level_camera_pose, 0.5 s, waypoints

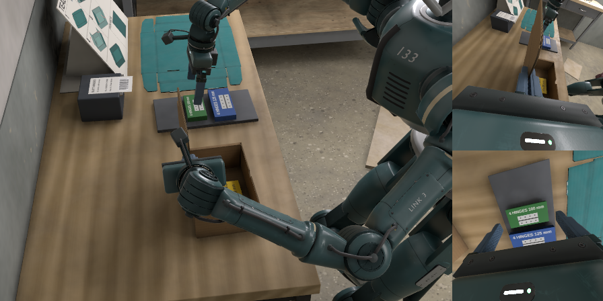R -97 888 1326, -17 99 -2, -18 -1 98, 110. L -85 776 899, -15 43 89, 99 -1 17, 3. Base. Camera 970, -1 64 77, 100 2 0
R476722582483599498482499598110 L479694475485543589599499517003 B500500500

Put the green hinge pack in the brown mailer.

R475735581482598499483498598110 L479694475484543589598499518000
